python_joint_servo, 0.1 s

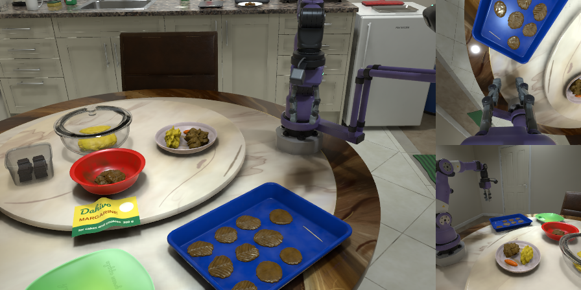R joints -36 12 78 0 87 9, 268 195 207, 4 3 -100, 45 -89 -1, 30. Camera 943 660 567, -59 -65 -47, -73 68 -2
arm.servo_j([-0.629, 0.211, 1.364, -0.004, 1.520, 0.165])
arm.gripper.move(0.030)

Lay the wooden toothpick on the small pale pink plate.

arm.servo_j([-0.651, 0.299, 1.337, -0.035, 1.436, 0.061])
arm.gripper.move(0.000)
